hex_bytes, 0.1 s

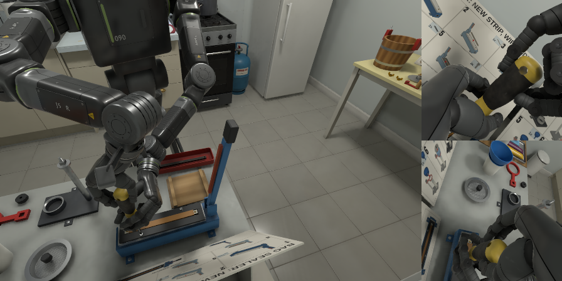R -199 408 256, 16 99 -4, -99 16 3, 25, tips 14 26 124, 23 65 125, 6 67 125, -10 42 56, -22 42 51. L -212 474 237, -56 17 -81, -82 0 57, 9, tips 15 -35 124, 24 -59 126, 6 -58 125, -10 -40 66, -21 -39 60. Base. Camera 659, -1 68 74, 100 1 0

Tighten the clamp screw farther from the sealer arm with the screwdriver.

800800800800800800E38800800800800800800800800800800800800800800800800800800800800800EAD800800800800800800800800800800800800800800800800800800
